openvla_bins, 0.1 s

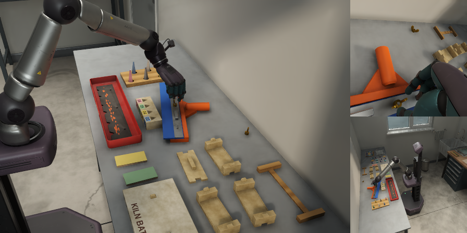R 0 -76 1292, -1 82 57, 80 35 -50, 13, tips 15 27 124, 15 67 125, 6 43 74, -9 40 66, -21 39 60. Base. Camera 1578, 1 -83 -56

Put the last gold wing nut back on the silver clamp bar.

132 129 126 128 128 128 34 128 128 128 128 128 128 128 128 128 128 128 128 128 128 128 128 128 128
